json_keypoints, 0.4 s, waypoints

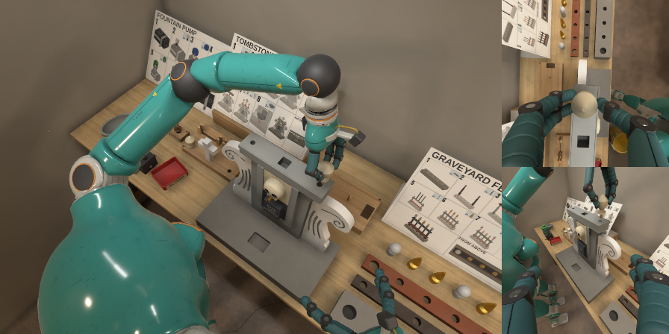R 331 -296 429, 28 84 -47, 95 -32 0, 126, tips 0 -75 145, 12 74 147, -12 74 147. L 469 -82 452, 8 -25 -96, -96 -29 0, 28, tips 0 23 145, 12 -21 147, -12 -23 147. Base. Camera 107 -317 1063, 31 45 -83, 82 -57 0
{"right": {"points": [296.9, -396.5, 484.9, 261.6, -272.5, 428.9, 400.1, -319.2, 429.0], "thumb": [0.0, -74.6, 145.4], "index": [11.5, 73.6, 147.1], "middle": [-11.5, 73.8, 146.8]}, "left": {"points": [459.3, -52.1, 568.3, 445.5, -89.3, 452.5, 491.7, -75.2, 452.5], "thumb": [0.0, 23.3, 145.4], "index": [11.5, -21.4, 146.8], "middle": [-11.5, -22.9, 146.5]}, "base": [0.0, 0.0, 0.000]}

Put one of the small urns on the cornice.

{"right": {"points": [297.1, -396.5, 484.7, 261.8, -272.5, 428.7, 400.3, -319.2, 428.8], "thumb": [0.0, -74.7, 145.4], "index": [11.5, 72.7, 146.4], "middle": [-11.5, 73.7, 146.9]}, "left": {"points": [457.7, -53.8, 566.1, 450.6, -87.5, 449.9, 482.6, -77.8, 449.9], "thumb": [0.0, 14.3, 142.7], "index": [11.5, -14.9, 145.2], "middle": [-11.5, -16.0, 144.5]}}
